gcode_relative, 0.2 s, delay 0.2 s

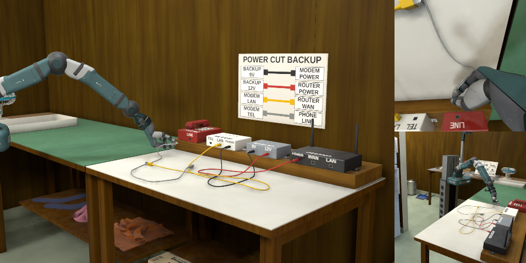R 815 -178 61, 89 -41 -20, -7 32 -94, 0, tips 18 37 124, 16 57 126, 7 45 63. Base. Camera 73 -1992 453, 42 89 -17, 90 -43 -1

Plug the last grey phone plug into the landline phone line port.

G91 G1 X-5.1 Y-9.0 Z2.2 A8.5 B-3.7 C-8.9 S0.5
